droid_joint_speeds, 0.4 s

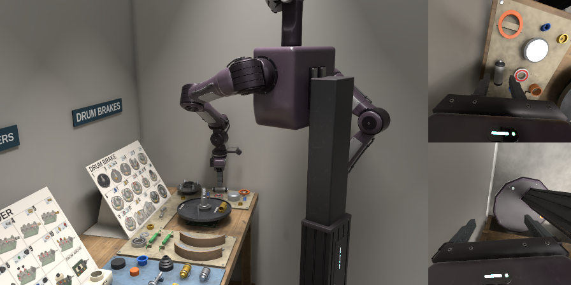R joints -56 1 1 92 0 -35 135, 26 -234 726, 0 -1 -100, -71 71 -1, 110. L joints 74 -3 -116 65 -61 -4 19, 441 -47 912, 0 0 -100, -62 79 0, 43. Torso joints 922. Base. Camera -675 1167 1502, 67 -70 -24, -73 -68 -2

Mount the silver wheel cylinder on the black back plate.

[0.00, 0.00, 0.00, 0.00, 0.00, 0.00, 0.00, 0.00, -0.14, -0.10, -0.09, -0.24, 0.11, 0.00, -0.12, 0.61, 0.000, 0.000, 0.000, 0.000]
